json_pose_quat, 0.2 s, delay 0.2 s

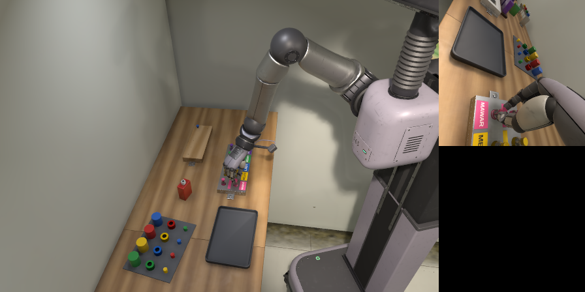R 452 -150 50, 4 2 -100, 86 50 4, 1, tips 14 29 104, 13 48 106, 6 38 54, -8 36 48. Base. Camera 611 619 889, -11 -74 -66, -98 20 -6
{"arm": {"position": [0.452, -0.150, 0.050], "rotation": [0.010, 0.499, 0.866, 0.018], "gripper": 0.001, "thumb": [0.014, 0.029, 0.104], "index": [0.013, 0.048, 0.106], "middle": [0.006, 0.038, 0.054], "ring": [-0.008, 0.036, 0.048]}, "base": [0.000, 0.000, 0.000]}

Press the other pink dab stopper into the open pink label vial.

{"arm": {"position": [0.452, -0.151, 0.047], "gripper": 0.000, "thumb": [0.015, 0.029, 0.105], "index": [0.013, 0.049, 0.106]}}
